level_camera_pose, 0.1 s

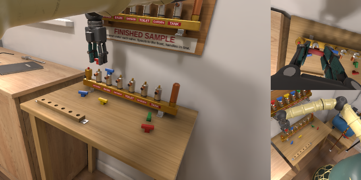R -160 197 775, 7 99 10, 86 -1 -51, 45. Camera 1131, 4 40 91, 100 -9 0
R460549444507599510586499449045

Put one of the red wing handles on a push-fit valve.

R460550444506599510588499453035
